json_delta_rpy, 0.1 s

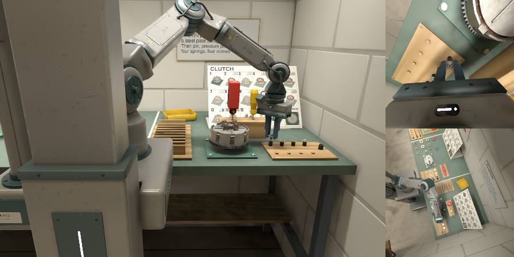R 350 -478 833, 0 -1 -100, 70 71 -1, 19. Base. Camera -573 -177 1155, 95 -2 -31, -1 -100 1

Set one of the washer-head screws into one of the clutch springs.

{"arm": {"position": {"x": 0.9, "y": 15.4, "z": 12.8}, "grip": 0.00}}
